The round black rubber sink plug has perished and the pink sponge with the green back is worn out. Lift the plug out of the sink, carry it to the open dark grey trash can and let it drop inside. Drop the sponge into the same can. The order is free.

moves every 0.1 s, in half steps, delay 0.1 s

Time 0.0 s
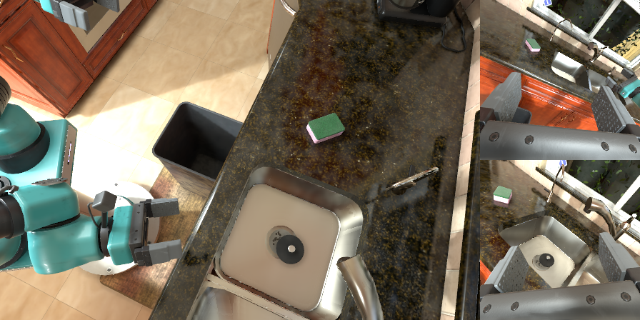C568 R474626267597514518522446419094 L428604376592515463469469410094

hold
L513502498502500501500
L536506493503500503500
L559512488506500506500
L574516486508502507500
L588520483508502507500
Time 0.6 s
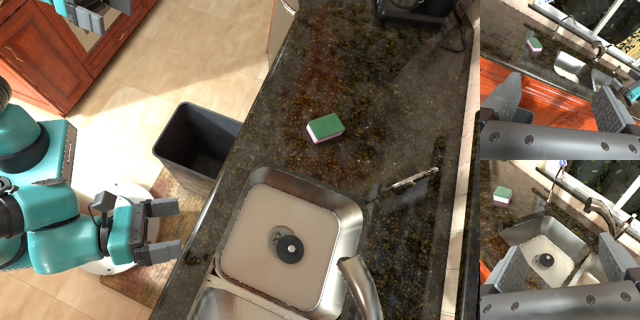C568 R474626266597514518522446419094 L437606374591519463469472409094

L599522480510500508500
L602522479511498506500
L602524477511498506500
L600526476510496508500
L601528474510496508500
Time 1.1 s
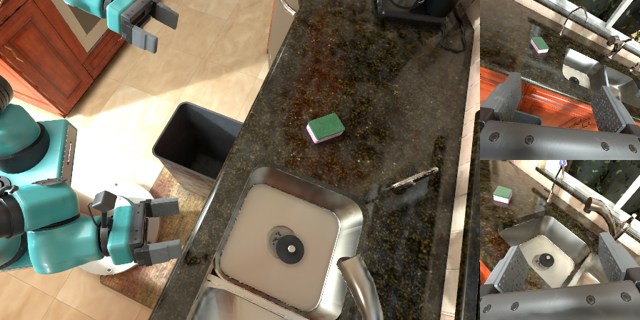C568 R474626267597514518522446419094 L464613368589529466471478407094

L597528475508494507500
L597530473508494507500
L597530473508492507500
L597532473508492507500
L595534472508490507500
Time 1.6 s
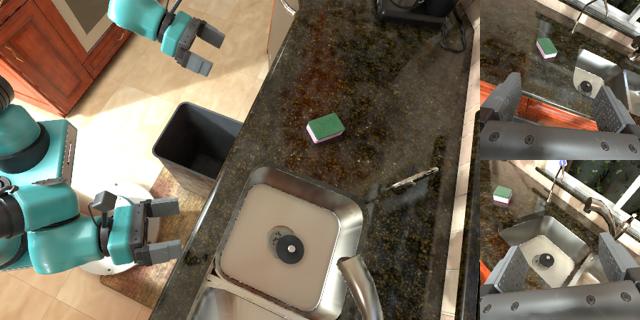C568 R474626266597514518522446419094 L488620361589537472477484404094

L598538471508488507500
L595540472506488506500
L593540474506486506500
L591540473506484506500
L592544471504484506500
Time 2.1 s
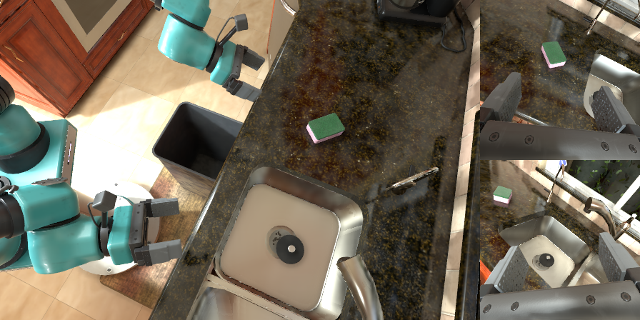C568 R474626267597514518522446419094 L516632352588545486489490401094

L591548473505482504500
L591552473507480504500
L590552475507478504500
L587554480505478504500
L581552485506478502500
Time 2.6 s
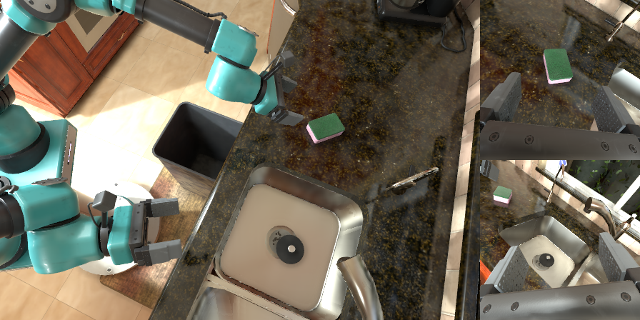C568 R474626267597514518522446419094 L541646345587550504507496400094

L573548495506478502500
L560540503504480501500
L544530508503484499500
L527518509503490499500
L511506506
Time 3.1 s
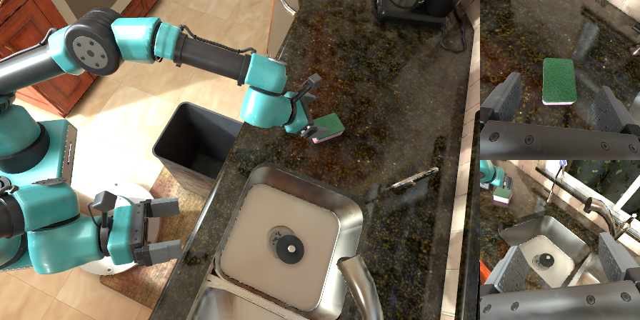C568 R474626267597514518522446419094 L556657344584551520523500403094

hold
hold
L504502499
L521510499501498498500
L537524497
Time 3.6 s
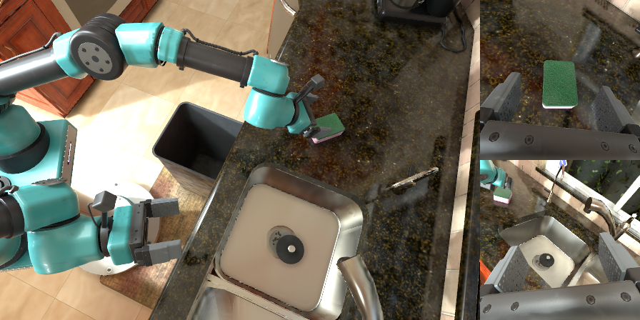C568 R474626266597514518522446419094 L558658344584550522525500403094

L537546497500496500500
L525560500
L515560501
L510546501501500498460
L504532499501500498460
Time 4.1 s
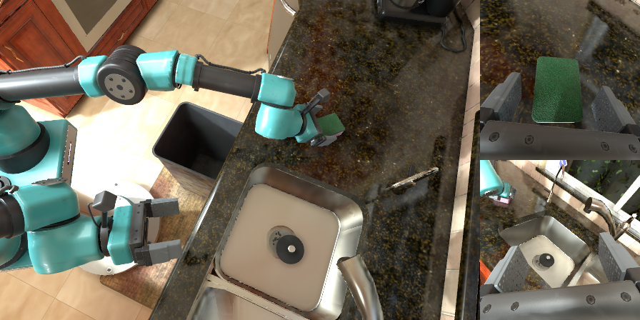C568 R474626267597514518522446419094 L565671344583550524527500404094

L502522501500500500460
L499512502500500500460
L500504500500500500460
L500498500500500500490
L500500500500500500490
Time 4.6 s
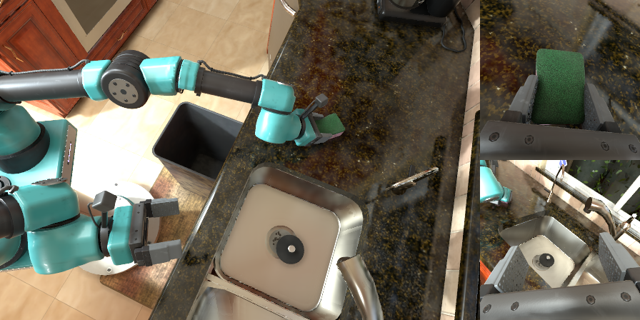C568 R474626267597514518522446419094 L566675344584550524527500404056

L500500500500500500490
L500500500500500500490
L500502500500500500490
L500502500500500500490
L502502501500500500490
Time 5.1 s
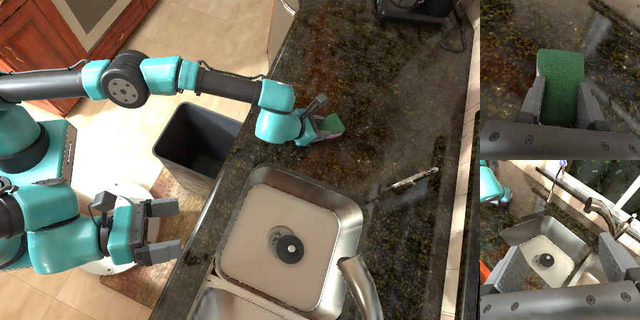C568 R474626267597514518522446419094 L566675344584549524527500404036

L502502501500500500490
L500502500500500500490
L500502500500500500490
L497500501499500502496
L487490502499500502496
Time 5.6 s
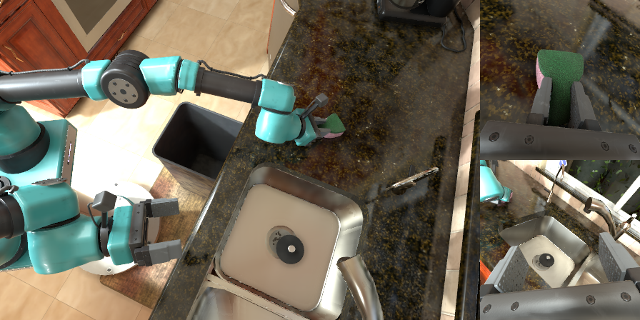C568 R474626266597514518522446419094 L566675344584549524527500404024

L473474506499498502500
L453460510501496503496
L436454517501496503500
L420454524501496504500
L410460531501494504500
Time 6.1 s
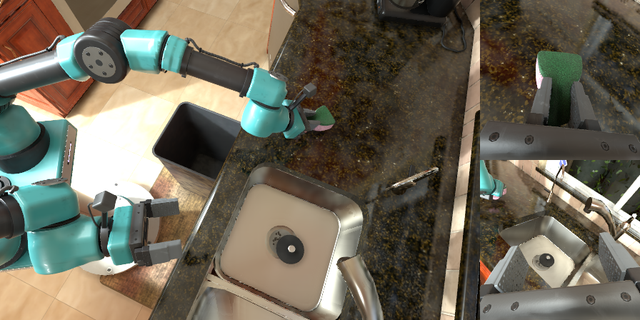C568 R474626266597514518522447419094 L554666347582550526529501404024

L404468536503494505500
L403474538503494505500
L401480537
L401486537501496503500
L403490540
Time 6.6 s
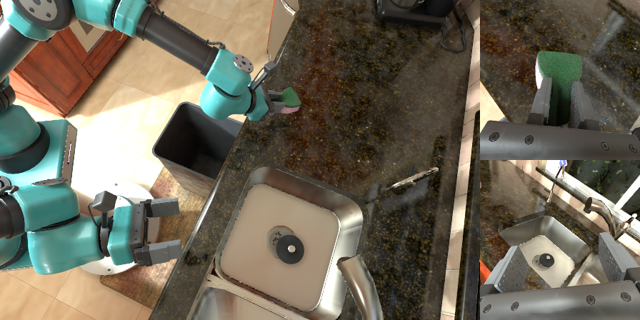C568 R474626267597514518523447419094 L528658357580552530533503406024

L402496541502496501500
L402504541502496501500
L398510540502496501500
L401522539
L406534536503498503500
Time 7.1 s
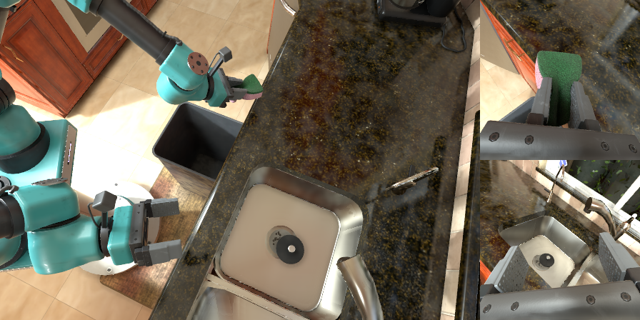C568 R474626267597514518523447419094 L504658367579552532535504406024

L415552533
L423566529501500503500
L433580524501502504500
L443590519501504504500
L453596514501506504500
